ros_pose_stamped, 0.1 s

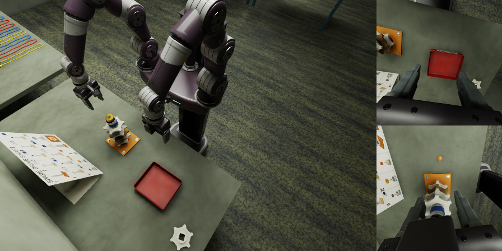R 378 -259 291, 0 -1 -100, -99 -13 0, 58. L 354 130 353, 1 0 -100, 0 100 0, 71. Base. Camera 585 408 1001, -45 -27 -85, -57 82 4
right_pose: {position: {x: 0.3783, y: -0.2594, z: 0.2912}, orientation: {x: 0.750, y: -0.661, z: 0.004, w: 0.001}}
right_gripper: {position: 0.0579}
left_pose: {position: {x: 0.3541, y: 0.1303, z: 0.3528}, orientation: {x: -0.001, y: 1.000, z: -0.002, w: 0.003}}
left_gripper: {position: 0.0710}
base: {forward: 0.0000, left: 0.0000, turn_left: 0.000}

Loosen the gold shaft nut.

right_pose: {position: {x: 0.3831, y: -0.2198, z: 0.3110}, orientation: {x: 0.695, y: -0.719, z: -0.002, w: -0.002}}
left_pose: {position: {x: 0.3542, y: 0.1302, z: 0.3529}, orientation: {x: -0.001, y: 1.000, z: -0.003, w: 0.003}}
